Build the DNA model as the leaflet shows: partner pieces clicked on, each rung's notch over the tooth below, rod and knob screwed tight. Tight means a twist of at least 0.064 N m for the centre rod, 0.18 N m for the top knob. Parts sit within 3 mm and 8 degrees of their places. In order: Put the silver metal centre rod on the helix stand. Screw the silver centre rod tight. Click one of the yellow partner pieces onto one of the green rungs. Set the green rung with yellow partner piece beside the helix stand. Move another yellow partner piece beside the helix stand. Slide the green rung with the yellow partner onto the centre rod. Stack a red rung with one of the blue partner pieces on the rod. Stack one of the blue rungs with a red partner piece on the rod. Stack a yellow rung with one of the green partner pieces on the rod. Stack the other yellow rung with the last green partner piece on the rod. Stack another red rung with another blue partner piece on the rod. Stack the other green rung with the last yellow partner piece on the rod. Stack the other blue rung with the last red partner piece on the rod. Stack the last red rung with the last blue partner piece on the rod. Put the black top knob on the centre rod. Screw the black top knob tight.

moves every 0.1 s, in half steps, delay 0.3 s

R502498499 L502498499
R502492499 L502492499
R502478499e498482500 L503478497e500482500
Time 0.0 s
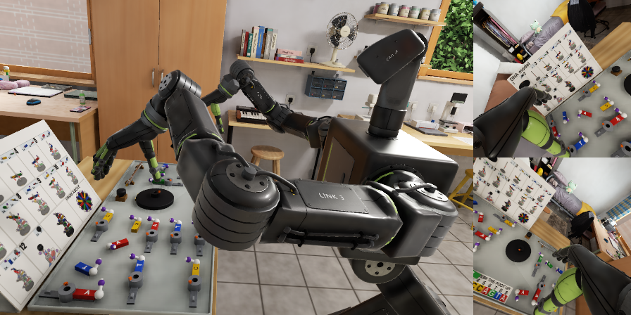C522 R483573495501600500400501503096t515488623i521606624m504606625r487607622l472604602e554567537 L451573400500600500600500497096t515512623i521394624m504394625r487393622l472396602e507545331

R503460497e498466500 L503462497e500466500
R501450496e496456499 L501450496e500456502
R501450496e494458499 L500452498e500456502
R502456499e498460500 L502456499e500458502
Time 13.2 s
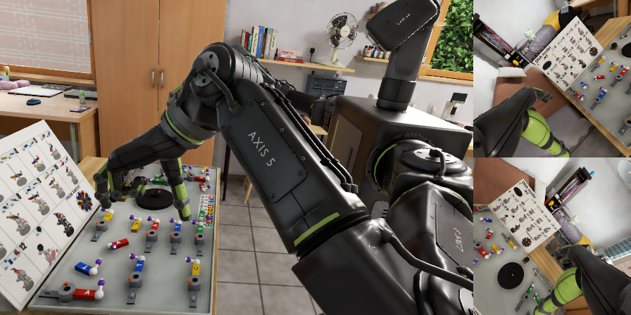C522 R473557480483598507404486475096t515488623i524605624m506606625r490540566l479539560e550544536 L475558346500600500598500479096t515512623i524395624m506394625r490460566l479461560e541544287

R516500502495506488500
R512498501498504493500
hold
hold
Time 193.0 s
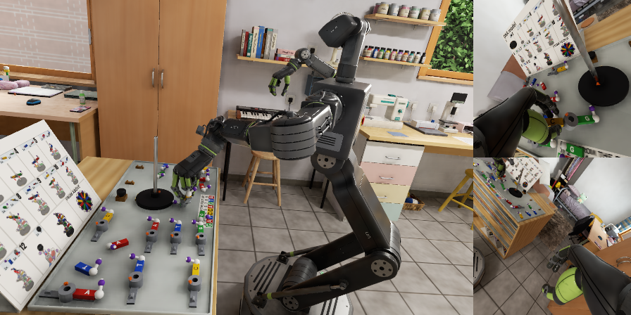C522 R564558635501600499405500469032t515523624i524570626m506570625r490540566l479539560e654540647 L474610453503600495579501562019t515473625i525439625m506439625r490457556l478458550e537544405

L487518526497456497500r500502504l500501504
L499520504499474498500l500501504
L502514499l500500502
L500508498r500500502
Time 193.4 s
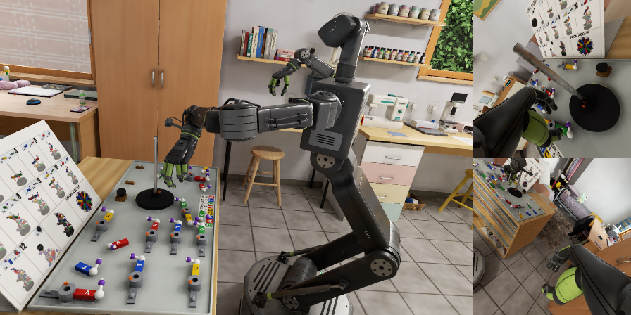C522 R563558635501600499405500469032t515523624i524570626m506570625r490540566l479539560e654540647 L465610468509599493540503592035t515478625i524429625m506429625r490460562l479460556e509545429

hold
Lr500499501
Lr500499501
hold
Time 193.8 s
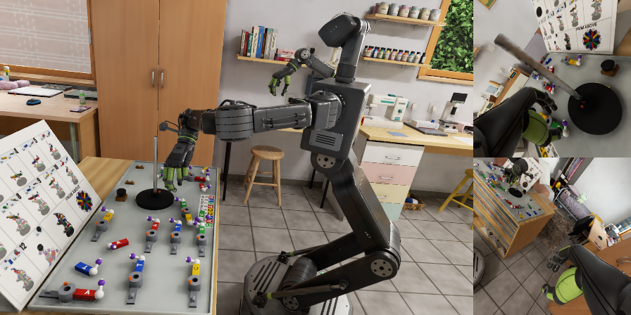C522 R564558635501600499405500469032t515523624i524570626m506570625r490540566l479539560e654540647 L465613468510599494532502595034t515478625i524429625m506429625r490461565l478461559e506547432

hold
hold
L503498497
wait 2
L502518499
L503538497
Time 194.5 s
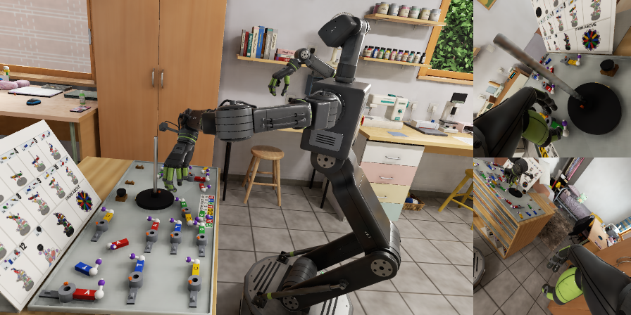C522 R564558635501600499405500469032t515523624i524570626m506570625r490540566l479539560e654540647 L465613468510599494533502594034t515478625i524429625m506429625r490460566l478461559e506547432

L503542497
L502534500
L502524500
L500514498
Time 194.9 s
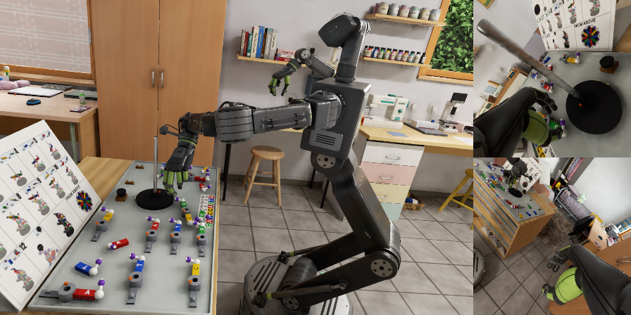C522 R564558635501600499405500469032t515523624i524570626m506570625r490540566l479539560e654540647 L466616468510599494533502594034t515478625i524429625m506429625r490460566l478461559e506549433

L500506498
hold
hold
hold
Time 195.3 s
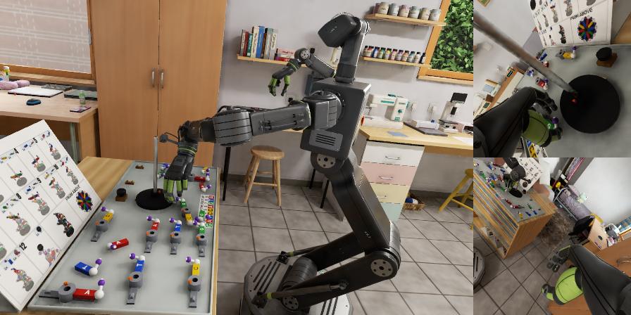C522 R563558635501600499405500469032t515523624i524570626m506570625r490540566l479539560e654540647 L466624468510599494533502594034t515478625i524429625m506429625r490460566l478461559e506551434

Lt500494500i500505500m500505500
hold
Lt500494500i500505500m500505500
Lt500495500i500505500m500505500
Lt500495500i500505500m500505500
